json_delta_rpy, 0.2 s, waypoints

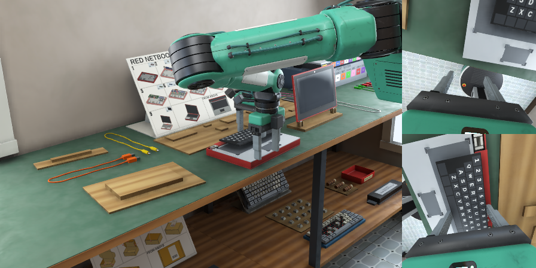R 539 130 52, 0 1 -100, 100 7 0, 83. L 370 253 62, -1 0 -100, 6 -100 0, 74. Base. Camera -464 1255 582, 70 -63 -34, -68 -74 -3

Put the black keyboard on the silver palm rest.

{"right": {"position": {"x": -15.9, "y": 27.2, "z": -0.8}, "rotation": {"roll": 0.2, "pitch": 0.0, "yaw": 0.0}, "grip": 0.67}, "left": {"position": {"x": -0.1, "y": -0.6, "z": 0.9}, "rotation": {"roll": -0.3, "pitch": -0.6, "yaw": 0.1}}, "base": {"forward": 0.1, "left": 0.1, "turn_left": 0.0}}
